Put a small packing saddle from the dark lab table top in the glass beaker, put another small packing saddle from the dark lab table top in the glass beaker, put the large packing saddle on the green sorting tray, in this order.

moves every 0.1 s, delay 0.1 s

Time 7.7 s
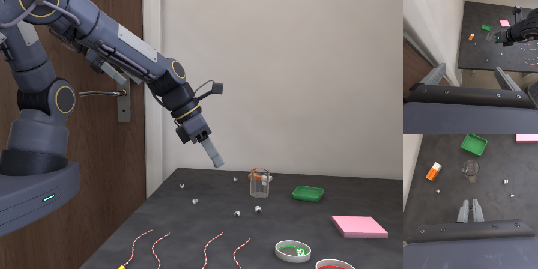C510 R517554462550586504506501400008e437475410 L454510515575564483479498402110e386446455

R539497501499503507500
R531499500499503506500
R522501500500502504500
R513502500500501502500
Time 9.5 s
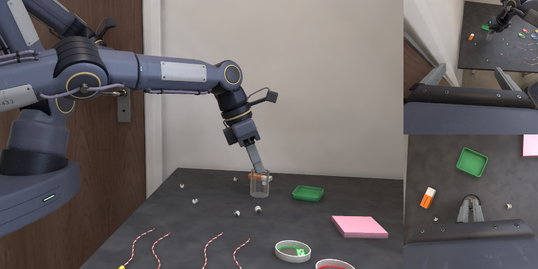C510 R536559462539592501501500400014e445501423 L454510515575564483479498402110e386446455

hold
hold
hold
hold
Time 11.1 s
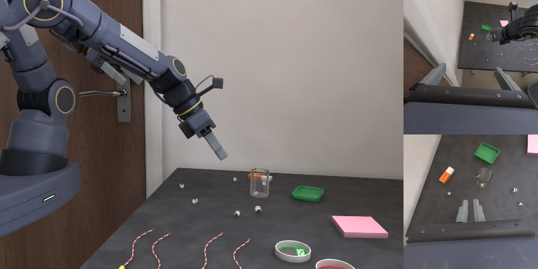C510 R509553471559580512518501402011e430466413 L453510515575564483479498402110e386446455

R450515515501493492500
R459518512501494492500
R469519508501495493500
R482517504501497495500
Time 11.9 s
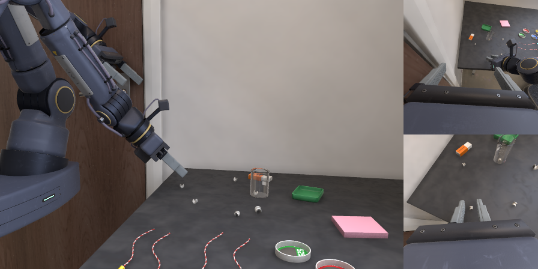C510 R490564476567571520528500404026e418461429 L454510515575564483479498402110e386446455

hold
hold
hold
R502504501
R504510502501501500500
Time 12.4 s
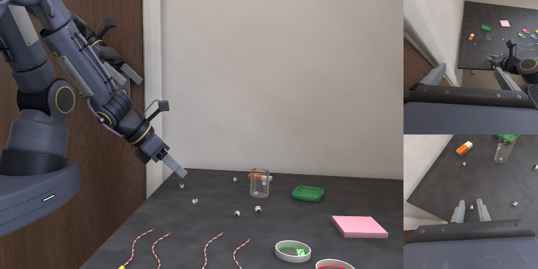C510 R490564477567571520529500404026e419461429 L453510515575564483479498402110e386446455

R503515502
R501514501
R500510500
R500506499
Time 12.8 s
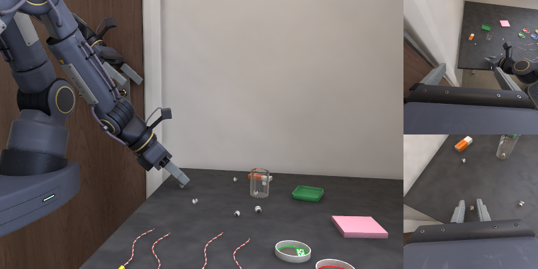C510 R491570477567571520529500404026e422465430 L454510515575564483479498402110e386446455

R499503499
hold
hold
R499499500500500500474
hold
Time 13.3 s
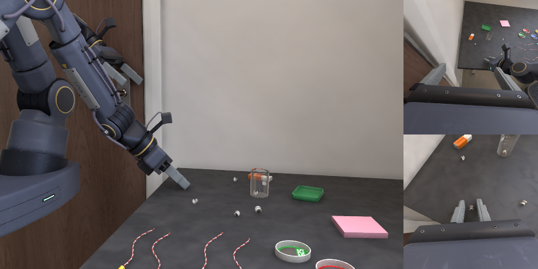C510 R492572477567571520528500404026e424466430 L454510515575564483479498402110e386446455

hold
hold
hold
hold
hold
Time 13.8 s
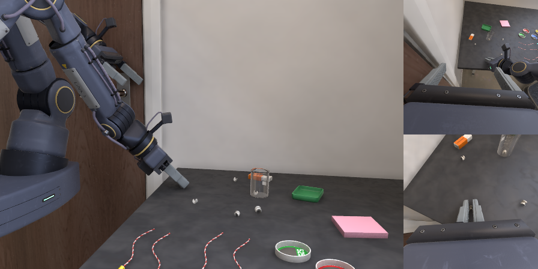C510 R492572477567571520528500404009e424466430 L454510515575564483479498402110e386446455

hold
R504487497499500503500
R510475496498499505500e491487492
R517472495498499506500e507493471
R523478491498499507500e522504457
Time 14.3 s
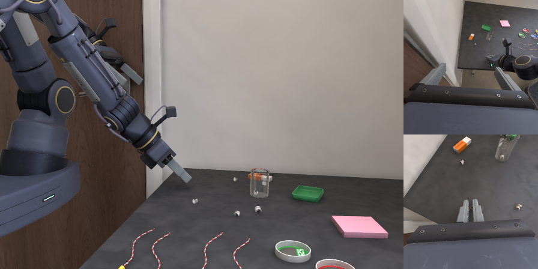C510 R494565477564575519529500404009e423463425 L453510515575564483479498402110e386446455

R529479489498499508500e527512454
R534481487497499508500e527519460
R538484486497498508500e526526470
R541486486497498508500
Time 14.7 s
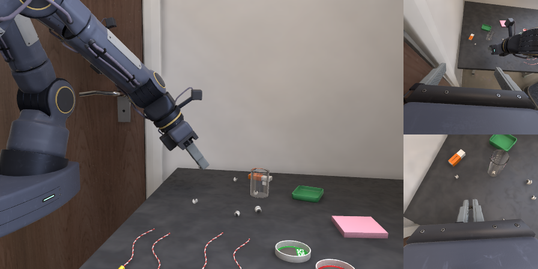C510 R508557472555582517530500404009e434471409 L454510515575564483479498402110e386446455

R542489486497499508500
R543492485497499508500
R541496486497499508500
R535498488497499508500
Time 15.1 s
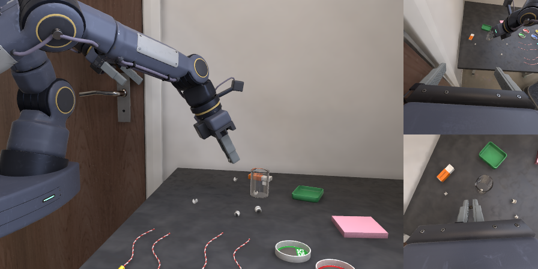C510 R526553466543589514531500405009e443487409 L454510515575564483479498402110e386446455

R525501491498499506500
R515502493498499504500
R508502495
R503501498
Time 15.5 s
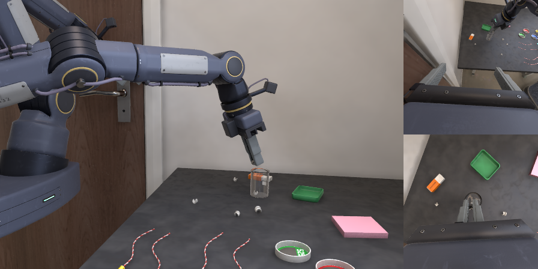C510 R535555462534593512533500406009e446500418 L454510515575564483479498402110e386446455

R501501499
hold
hold
hold
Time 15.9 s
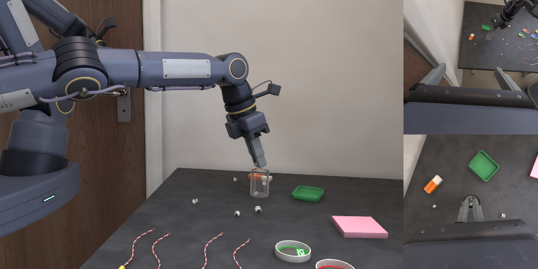C510 R536555462535593512533500406009e446501419 L454510515575564483479498402110e386446455

R499502499501500500500
R499505499
R499508499
R498509500500501500510
R498506500500501500503
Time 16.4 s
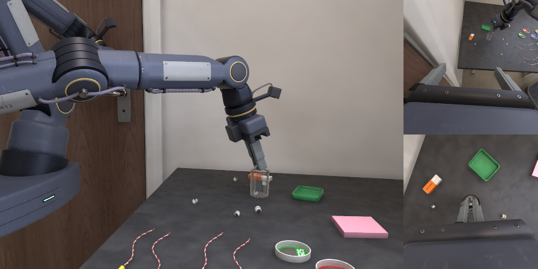C510 R536558462535593512533500406009e447502418 L454510515575564483479498402110e386446455

R498502500500500500500
R499499499
hold
hold
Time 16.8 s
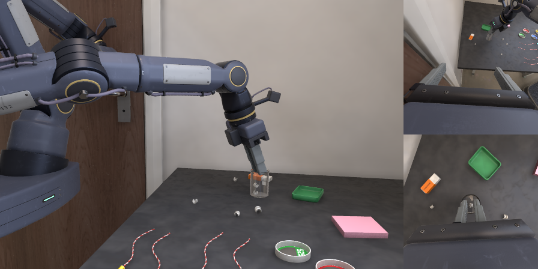C510 R536559462535593512532500405012e447502418 L454510515575564483479498402110e386446455

hold
hold
hold
hold
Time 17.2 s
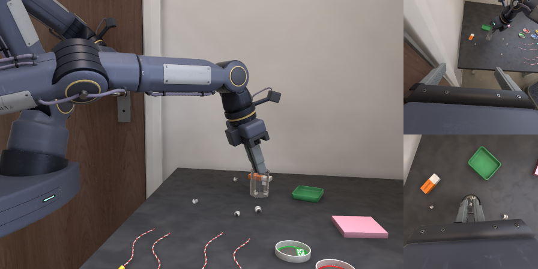C510 R536559462534593512532500405012e447502418 L454510515575564483479498402110e386446455

R499490500
R498481499
R494473494500504497500
R489470487501507494500
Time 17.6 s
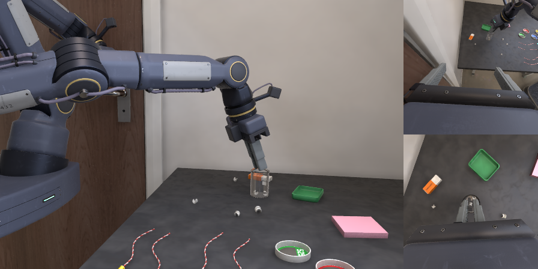C510 R536555462535593512532500405012e446498416 L454510515575564483479498402110e386446455

R484468479501509493500
R477472471501509493500e480446462
R472476466501509493534 L499500498500500500460
R467479460501509493500 L501500491500500500460
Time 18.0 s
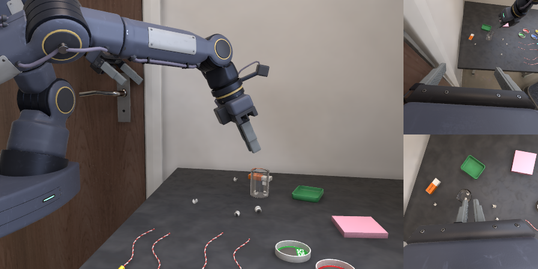C510 R529543453546589508519499402012e438475400 L454510515575564483479498402110e386446455

R465483459500508495500 L504500481500501500460
R464485457500507495500 L507501472501504500460
R464487457500506495500 L509503467501507500460
R464489457500506495500 L511505466501507501460
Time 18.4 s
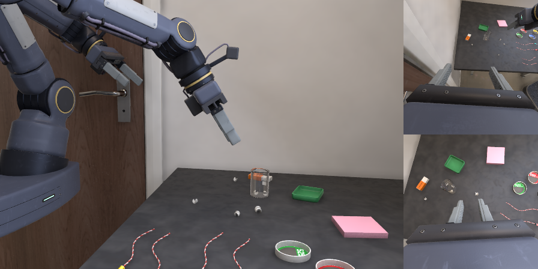C510 R515535435554584503508499400046e423459386 L456511506574564480475499403072e383451449

R463490457500507496500 L513506467500507501460e497511485
R463493456500507496500 L514507468500507501460e503510485
R464493456500506496500 L515508468500507500470e501508488
R464494457500505496500 L515508469501506500500e497506492
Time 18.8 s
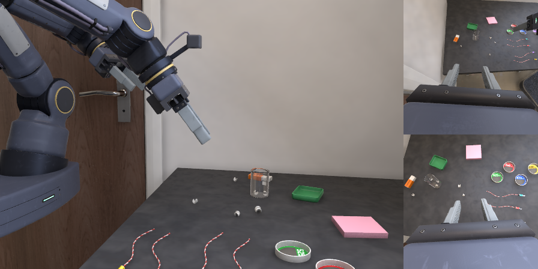C510 R500532417560580498499499400046e405448378 L462514492571566473466499406037e382455443

R463495457500506496500 L516509470501506500500e497504495
R464497457501506496500 L516510471500506500500e500503497
R465497458500505496500 L517510472500506500500
R469498463500504497500 L515508475500505500500
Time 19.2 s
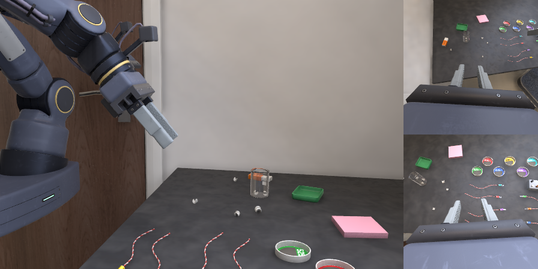C510 R485530398565576494490500400046e386443372 L469518480568567468458500409029e382457441

R475499471 L512506480500504500500
R482499480 L508505487
R489499488 L505503493
R495499495 L502501498500501500500
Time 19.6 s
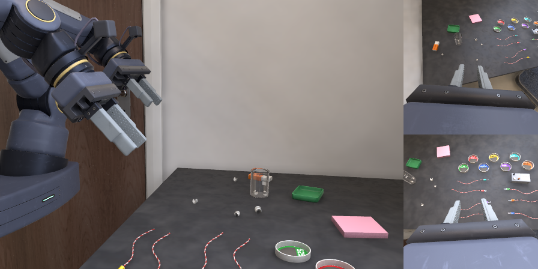C510 R476530387566574492488501401046e376441370 L474521472566567466454500411029e383457440

hold
hold
hold
hold
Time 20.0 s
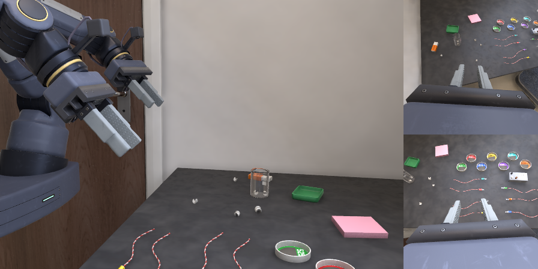C510 R475530386566575492488500401046e376441370 L475521472565567465453500412029e383456441

hold
R499500502 L499499501
hold
L499499501
R500499501
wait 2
L499498502
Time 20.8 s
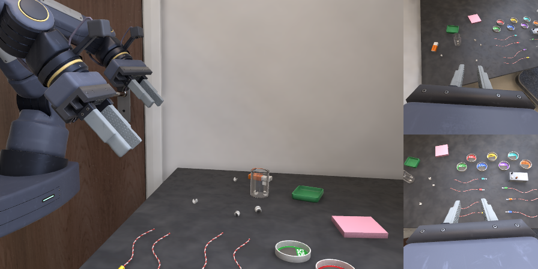C510 R476530387566575492488500401046e376441370 L475521472565567465453500412029e383456441

L502495504500499498500
L505489508500499497500
L509483512501499495500
L513476518501498493500
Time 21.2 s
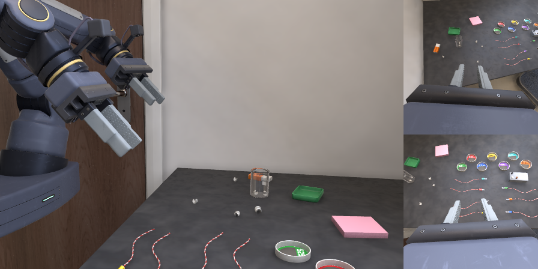C510 R476530386566575492488500401046e376441370 L476518474568565466454502411029e384455442

L516469525502496492500
L517462533503495490500
L517457541504493489500e505487516
L516453550505491488500e504486520
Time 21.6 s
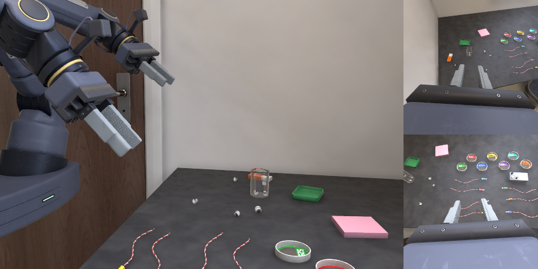C510 R476530387566574492488500401046e376441370 L483505485577557472459510409029e386451447

L514457546510496490500e505486521
L513475516515508495500e499488524
L516488489508513497500e489485534
L519490477497512496500e485483548
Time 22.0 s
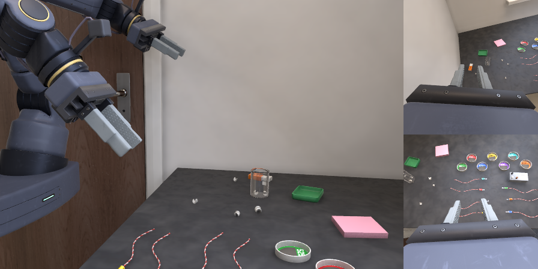C510 R476530387566575492488500401046e376441370 L489491497582552478459528413029e385445459

L520489475491509495500e488483556
L521490471489509496500e493485559
L522490465488510497500e500487564
L520491461488510498500e508492563
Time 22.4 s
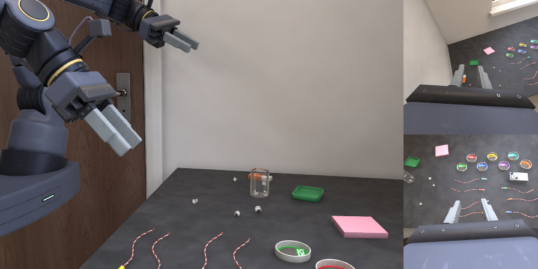C510 R476530387566574492488500401046e376441370 L499487486581544460448520417029e382438483

L519492454488511498500e516495562
L517493451487510500500e525498560
L521499466486504504500e533502555
L528510489485496508500e540505548
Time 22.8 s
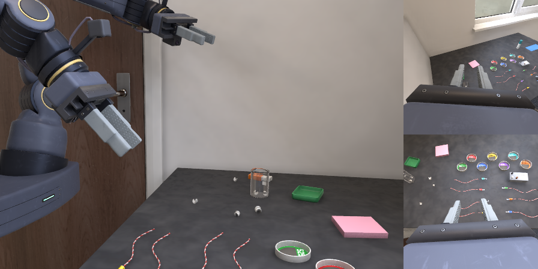C510 R476530387566574492488500401046e376441370 L507484467574534442437506423029e392437508

L534524502486491512500e546508539
L535535500489490514500e551509530
L533543493492490515500e554511520
L529550486495491516500e555512510
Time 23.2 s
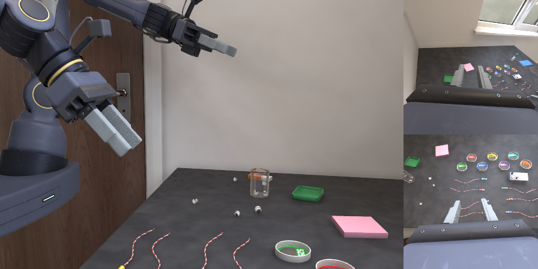C510 R476530387566574492488500401046e376441370 L521495466574537445448481417029e413441521

L523553481499492515500e554513499
L519557478502492514500e552513490
L513557475504492513500e549513481
L509557473506493511500e546513474
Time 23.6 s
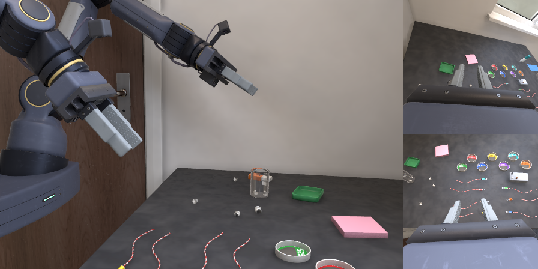C510 R476530387566574492488500401046e376441370 L531518457571552453463470412029e435447518

L504554474508494509500
L502549476509495507500e534513465
L499545477510495506500e528512461
L497539479510496504500e523511460
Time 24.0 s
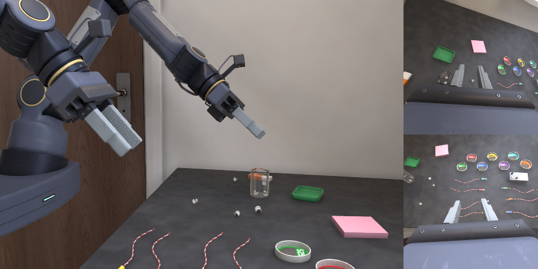C510 R476530387566575492488500401046e376441370 L534540447567566465474477406029e450452504

L495534481510497502500e518511462
L495528484510497500500e514510464
L496523487509498499500e510509468
L496518489508499499500e507508471
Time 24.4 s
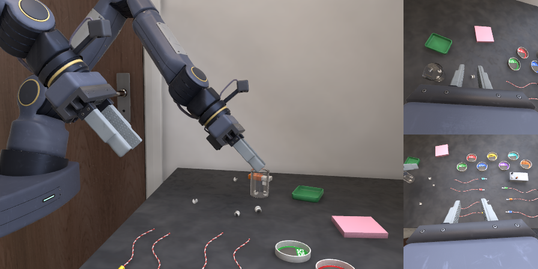C510 R476530387566575492488500401046e376441370 L532554439566572478479490403029e456456489

L497514492506499499500e504507476
L497510494505499498500e503505481
L498506496504499498500e502504486
L498503497
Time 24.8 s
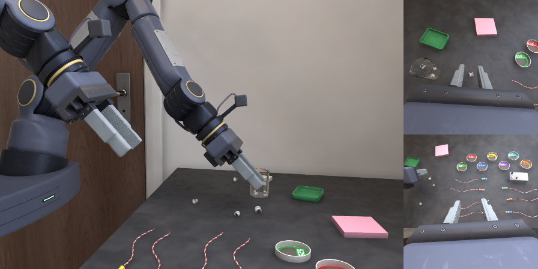C510 R476530387566574492488500401046e376441370 L532560436568572485480499402029e457458481

hold
hold
hold
L500505500500497500500
